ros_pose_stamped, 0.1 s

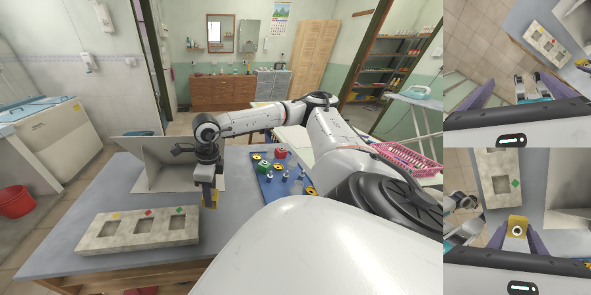R 356 -300 111, -1 0 -100, 50 -86 0, 50. L 426 112 392, 0 0 -100, 0 -100 0, 128. Base. Head -52 34. Camera 125 -69 536, 51 -65 -57, -78 -62 0
right_pose: {position: {x: 0.3558, y: -0.2998, z: 0.1114}, orientation: {x: -0.966, y: -0.260, z: 0.004, w: 0.000}}
right_gripper: {position: 0.0497}
left_pose: {position: {x: 0.4257, y: 0.1117, z: 0.3917}, orientation: {x: -1.000, y: 0.000, z: -0.001, w: 0.000}}
left_gripper: {position: 0.1280}
base: {forward: 0.0000, left: 0.0000, turn_left: 0.000}
head: {pan: -0.901, tilt: 0.601}

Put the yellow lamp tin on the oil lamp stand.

right_pose: {position: {x: 0.3860, y: -0.2562, z: 0.1139}, orientation: {x: -0.960, y: -0.280, z: 0.000, w: 0.002}}
right_gripper: {position: 0.0397}
left_pose: {position: {x: 0.4257, y: 0.1119, z: 0.3915}, orientation: {x: -1.000, y: 0.000, z: 0.000, w: 0.000}}
head: {pan: -0.899, tilt: 0.601}
